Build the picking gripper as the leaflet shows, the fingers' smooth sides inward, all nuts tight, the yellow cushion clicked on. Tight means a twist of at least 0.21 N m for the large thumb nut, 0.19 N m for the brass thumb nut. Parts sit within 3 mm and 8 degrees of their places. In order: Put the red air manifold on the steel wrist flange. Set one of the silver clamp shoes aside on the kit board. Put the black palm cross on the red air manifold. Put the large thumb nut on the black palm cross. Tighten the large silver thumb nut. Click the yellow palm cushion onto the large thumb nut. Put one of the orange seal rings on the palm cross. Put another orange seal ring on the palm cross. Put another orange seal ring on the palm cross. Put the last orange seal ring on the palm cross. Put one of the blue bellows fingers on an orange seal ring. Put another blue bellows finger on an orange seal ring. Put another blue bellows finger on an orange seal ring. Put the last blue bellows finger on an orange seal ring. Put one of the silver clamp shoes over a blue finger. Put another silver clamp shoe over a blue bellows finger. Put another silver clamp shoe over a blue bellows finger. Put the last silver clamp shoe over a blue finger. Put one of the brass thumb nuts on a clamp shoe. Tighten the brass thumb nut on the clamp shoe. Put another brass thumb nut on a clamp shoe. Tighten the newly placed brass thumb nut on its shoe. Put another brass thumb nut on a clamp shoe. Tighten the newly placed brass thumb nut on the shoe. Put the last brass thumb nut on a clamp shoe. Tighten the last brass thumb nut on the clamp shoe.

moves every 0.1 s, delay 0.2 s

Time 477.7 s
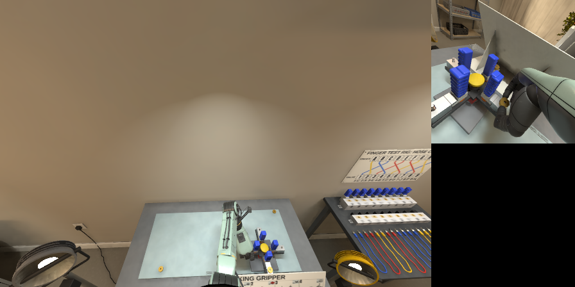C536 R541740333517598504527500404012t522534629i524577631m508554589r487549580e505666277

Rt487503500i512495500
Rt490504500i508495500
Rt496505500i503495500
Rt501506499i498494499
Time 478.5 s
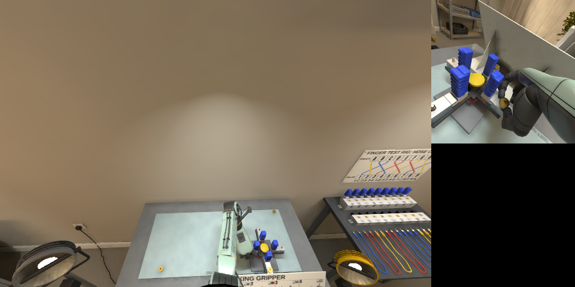C536 R541740333517598504527500404002t509540629i535568630m508554589r487549580e505666277

Rt506501499i496499499
Rt507501499i495500499
Rt508502499i494500499
Rt509502498i495499499
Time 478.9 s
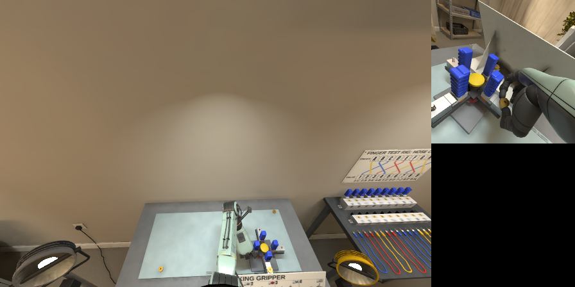C536 R541740333517598504527500404005t512538629i532570630m508554589r487549580e505666277

Rt508503498i495498499
Rt507503498
Rt504499499i498501500
Rt502498499i499504500
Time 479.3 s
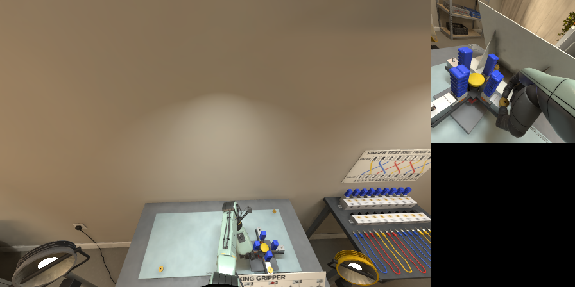C536 R541740333517598504527500404008t520536630i525573630m508554589r487549580e506666277

Rt501498499i500505500
Rt497499499i503504500
Rt492500499i509500500
Rt487502500i512496500
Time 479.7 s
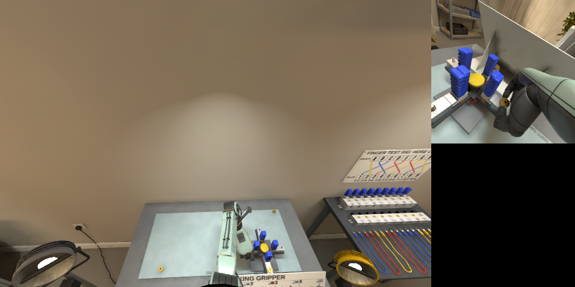C536 R541740333517598504527500404013t522534629i524577630m508554589r487549580e505666277

Rt488504500i511494500
Rt493505500i505495500
Rt500506499i500494499
Rt504506500i496494499
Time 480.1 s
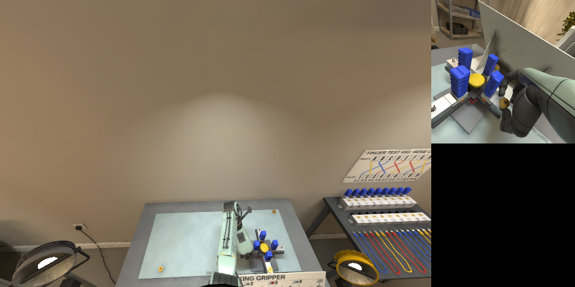C536 R541740333517598504527500404008t508536629i538573631m508554589r487549580e505666277

Rt505505500i496495499
hold
Rt505503499i497499499
Rt506502499i496499499
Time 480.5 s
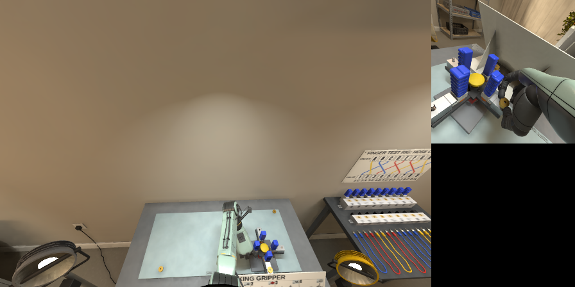C536 R541740333517598504527500404002t509540629i535568630m508554589r487549580e506666277

Rt507501499i495500499
Rt508501498i495499498
Rt509502498i495499498
Rt508503498i495499499
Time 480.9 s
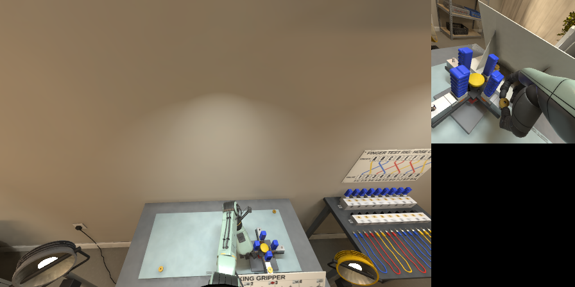C536 R541740333517598504527500404006t513538630i531571631m508554589r487549580e505666277

Rt507503498i496498499
Rt504499499i497501500
Rt503499499i499503500
Rt502498499i500505500
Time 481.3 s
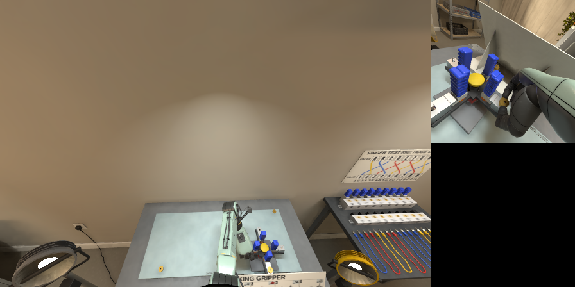C536 R541740333517598504527500404008t520536630i525573630m508554589r487549580e506666277

Rt500498499i502504500
Rt494499499i506501500
Rt488501500i510497500
Rt487504500i512495500
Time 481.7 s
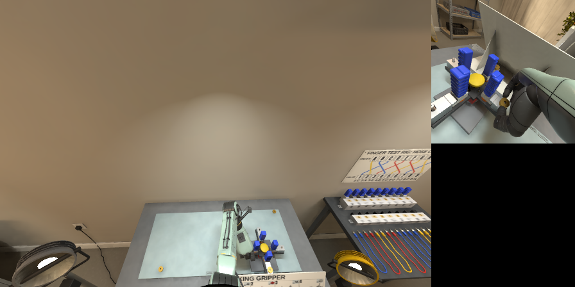C536 R541740333517598504527500404013t522533629i525578630m508554589r487549580e505666277

Rt491505500i508495500
Rt497505500i502495500
Rt502506499i497494499
Rt505506499i496493499
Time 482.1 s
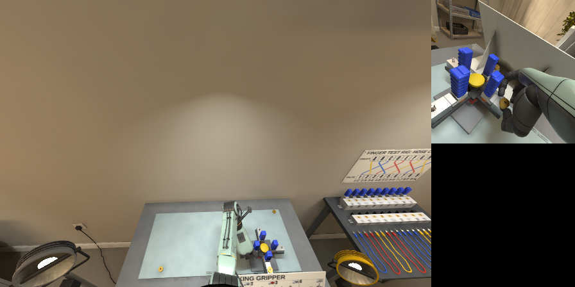C536 R541740333517598504527500404007t507537629i538573630m508554589r487549580e505666277

Ri497496499
Rt505503499i498498499
Rt505502499i496499499
Rt507501499i496500499
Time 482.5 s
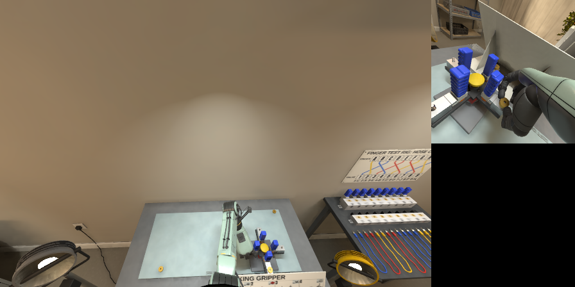C536 R541740333517598504527500404002t509540629i535568630m508554589r487549580e506666277

Rt508501499i495500499
Rt509502499i495500499
Rt508502498i494499498
Rt507503498i495498499
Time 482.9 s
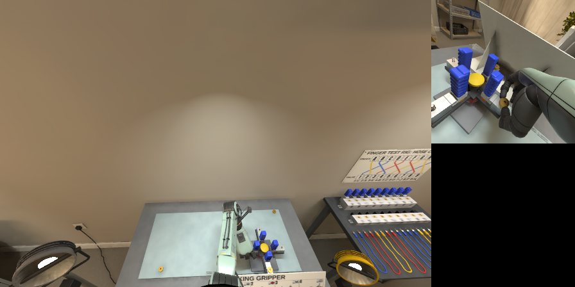C536 R541740333517598504527500404006t514537629i530571631m508554589r487549580e505666277

Rt506503498
Rt503499499i498502500
Rt502498499i499505500
Rt501497499i501505500
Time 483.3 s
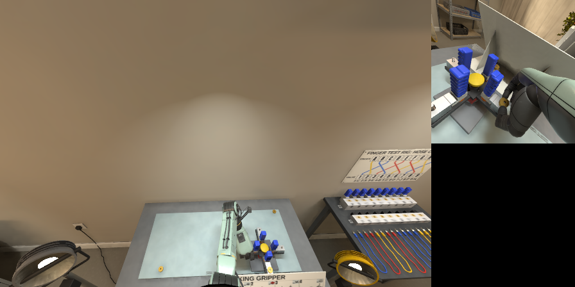C536 R541740333517598504527500404009t521536630i524573630m508554589r487549580e505666277

Rt497499499i505503500
Rt491501500i510499500
Rt487503500i512495500
Rt488504500i509495500
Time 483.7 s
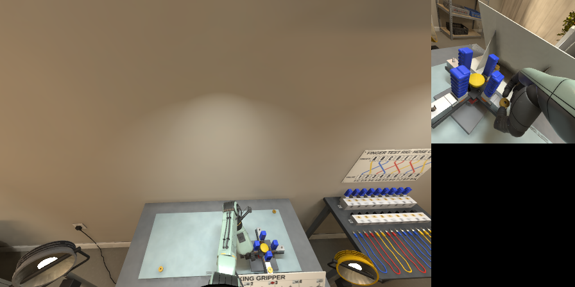C536 R541740333517598504527500404014t520533629i527578630m508554589r487549580e505666277

Rt495505500i504494500
Rt501506499i499494499
Rt504507499i496493499
Rt505505499
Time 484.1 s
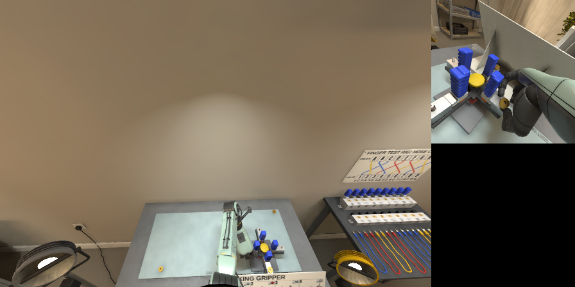C536 R541740333517598504527500404006t507538629i538572630m508554589r487549580e505666277

Ri497498499
Rt505502499i497499499
Rt506502499i496500499
Rt507501499i495500499
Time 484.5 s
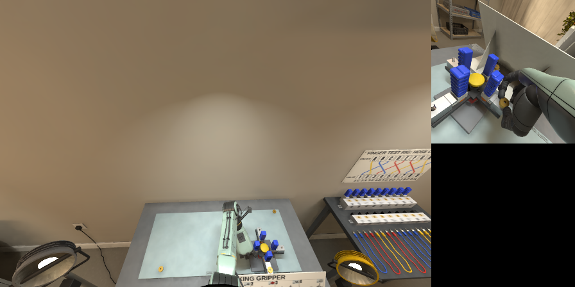C536 R541740333517598504527500404002t510540629i535569630m508554589r487549580e506666277

Rt508502499i495500499
Rt509502498i495499499
Rt508503498i495498499
Rt507503498
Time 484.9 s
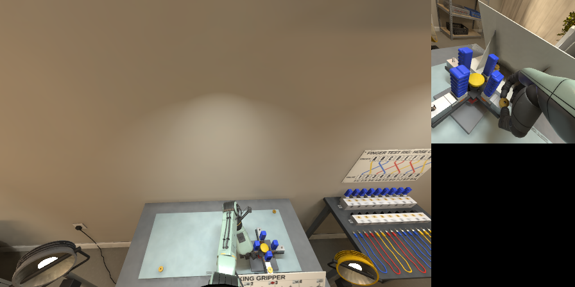C536 R541740333517598504527500404007t515537630i529572631m508554589r487549580e505666277

Rt504499499i497501500
Rt503498499i499504500
Rt502498499i500505500
Rt498498499i502504500
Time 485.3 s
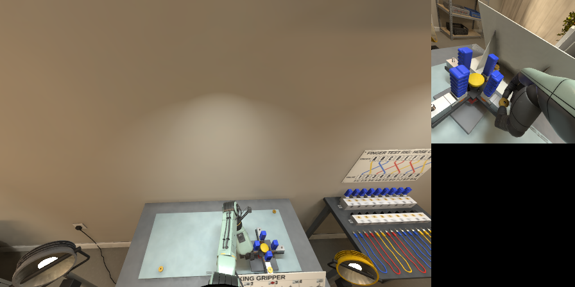C536 R541740333517598504527500404010t521535630i524574631m508554589r487549580e505666277

Rt492500500i507501500
Rt487502500i511497500
Rt487504500i511495500
Rt493505500i507494500
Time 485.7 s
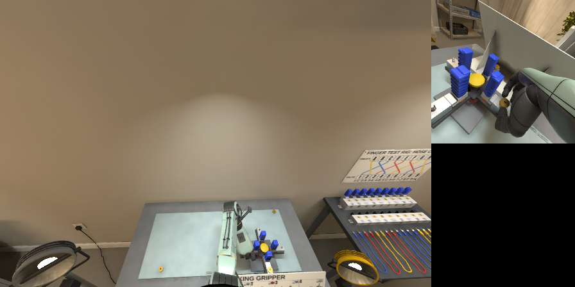C536 R541740333517598504527500404013t517533629i529578631m508554589r487549580e505666277

Rt499506499i501494499
Rt503506499i497494499
Rt504506499i496494499
Rt505504499i497497499
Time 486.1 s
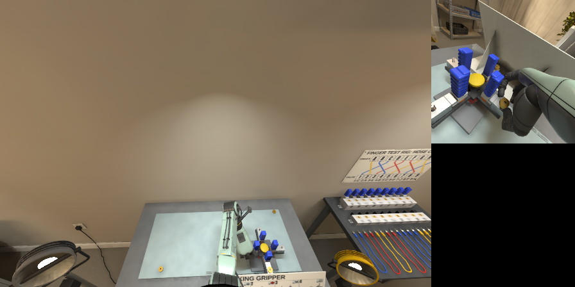C536 R541740333517599504527500404004t508539629i537570630m508554589r487549580e505666277

Rt505503499
Rt506502499i497499499
Rt507501499i496500499
Rt508501499i494500499
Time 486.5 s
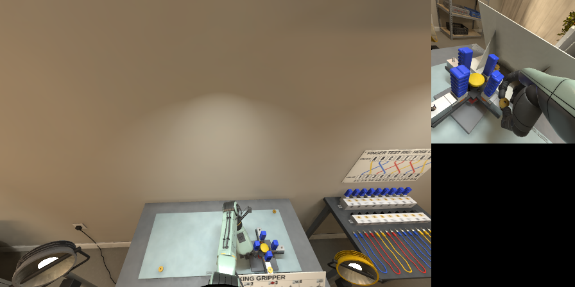C536 R541740333517598504527500404003t510540629i535569630m508554589r487549580e506666277

Rt508502498i494500498
Rt508502498i495499499
Rt507503498i496498499
Rt506503498
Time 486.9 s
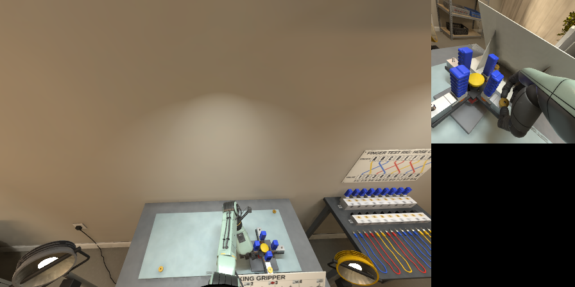C536 R541740333517598504527500404007t517537630i528573630m508554589r487549580e506666277

Rt503502498i498499499
Rt502500499i499503500
Rt502497499i500505500
hold
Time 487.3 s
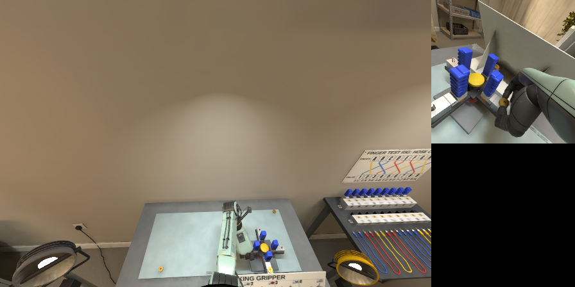C536 R541740333517598504527500404009t521536630i524574630m508554589r487549580e505666277

hold
hold
hold
hold
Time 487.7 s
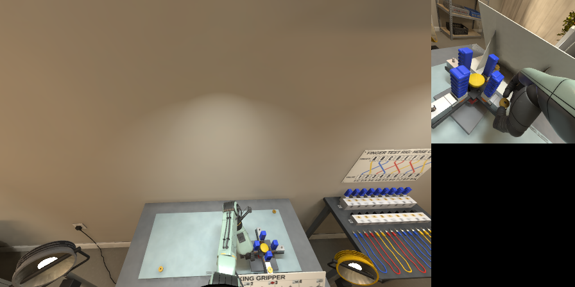C536 R541740333517598504527500404014t523533629i524578630m508554589r487549580e505666277

Ri499502500m500499500
Rt499499500
hold
Rt499499500i499502500
Rt500499500
R500501500i500501500
hold
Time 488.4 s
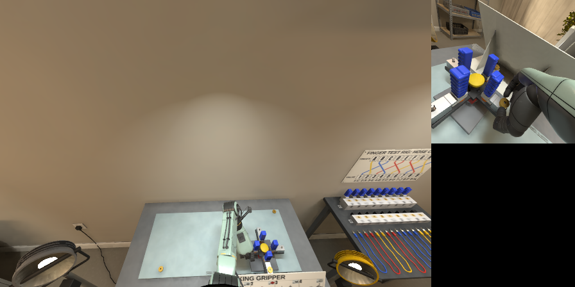C536 R541740333517598504527500404016t522532629i523581630m508553589r487549580e505666277

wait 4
Rt500503500i500497500
Rt500505500i500495500
hold
Ri501495500
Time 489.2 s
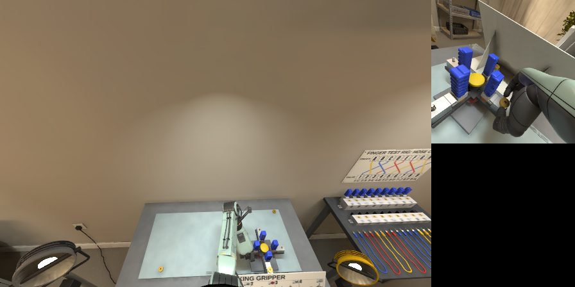C536 R541741333517598504527500404016t522532629i523581630m508553589r487549580e505666277

Rt500497500i501495500
Ri501495500
Rt500499500i499500500
Rt500503499i500499499m500500499r500500498
